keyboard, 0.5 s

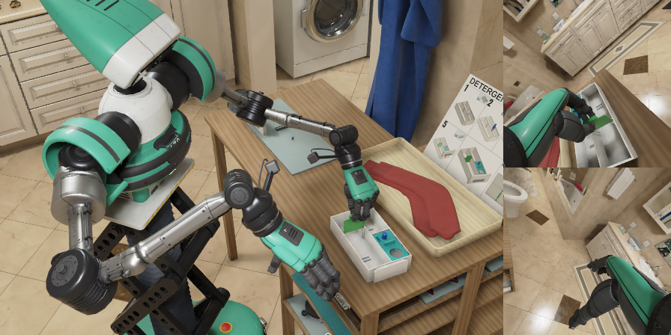R 37 807 685, 0 100 0, 92 0 -40, 96, tips 15 -12 123, 21 106 124, 4 106 125, -13 107 122, -28 104 102. L 210 1087 1130, 0 100 -2, -38 2 93, 4, tips 15 -36 124, 24 -54 126, 6 -55 125, -10 -42 56, -22 -42 51. Base. Camera 1196, -4 62 78, 100 7 0

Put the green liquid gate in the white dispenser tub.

L> a1 f4 x3 index 0 1 -1
